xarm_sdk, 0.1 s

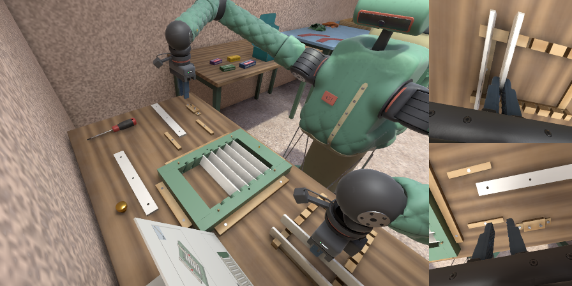R 702 -340 158, 0 1 -100, 11 -99 -1, 22. L 686 310 62, 0 0 -100, -100 -10 0, 6. Camera 990 320 532, -42 -62 -67, -84 54 3
right.set_servo_cartesian([701.6, -339.7, 157.6, -179.5, 0.0, 6.2])
right.set_gripper_position(170)
left.set_servo_cartesian([685.9, 310.0, 61.6, -179.8, 0.1, -84.5])
left.set_gripper_position(45)

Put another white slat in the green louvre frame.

left.set_servo_cartesian([687.7, 294.1, 89.2, -178.3, 0.0, -84.5])
left.set_gripper_position(0)
